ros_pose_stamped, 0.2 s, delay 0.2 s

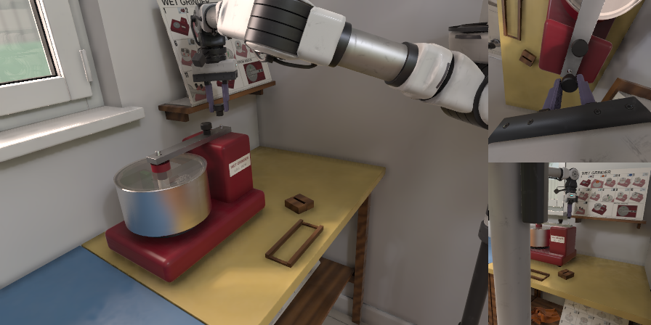R 792 -172 304, 1 0 -100, 98 20 0, 29. Base. Camera 447 638 498, 31 -87 -38, -95 -30 -8
pose: {position: {x: 0.7924, y: -0.1721, z: 0.3039}, orientation: {x: 0.633, y: 0.774, z: 0.001, w: 0.003}}
gripper: {position: 0.0286}
base: {forward: 0.0000, left: 0.0000, turn_left: 0.000}

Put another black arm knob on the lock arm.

pose: {position: {x: 0.7927, y: -0.1730, z: 0.2764}, orientation: {x: 0.633, y: 0.774, z: 0.001, w: 0.002}}
gripper: {position: 0.0175}
base: {forward: 0.0001, left: 0.0000, turn_left: 0.000}
